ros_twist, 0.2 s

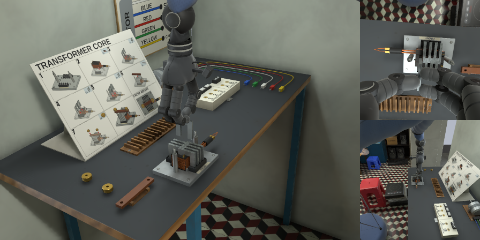R 498 -536 946, 1 1 -100, 84 55 1, 0, tips 0 -12 159, 15 9 160, -15 9 160. Camera 834 262 1390, -34 -82 -46, -92 40 -5

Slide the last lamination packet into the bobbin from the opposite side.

twist: {linear: {x: 0.000, y: 0.002, z: -0.021}, angular: {x: 0.02, y: 0.07, z: 0.00}}
gripper: {position: 0.000}
thumb: {thumb_x: 0.000, thumb_y: 0.000, thumb_z: 0.000}
index: {index_x: 0.000, index_y: 0.000, index_z: 0.000}
middle: {middle_x: 0.000, middle_y: 0.000, middle_z: 0.000}
